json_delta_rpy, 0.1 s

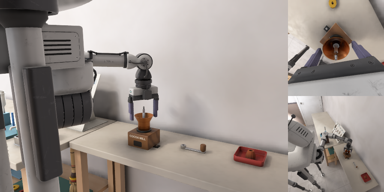R 662 179 124, 0 0 -100, 95 -33 0, 96. Base. Camera -24 -544 425, 67 71 -21, 72 -69 -1

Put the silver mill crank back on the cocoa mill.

{"arm": {"position": {"x": 0.0, "y": -0.6, "z": 12.2}}}
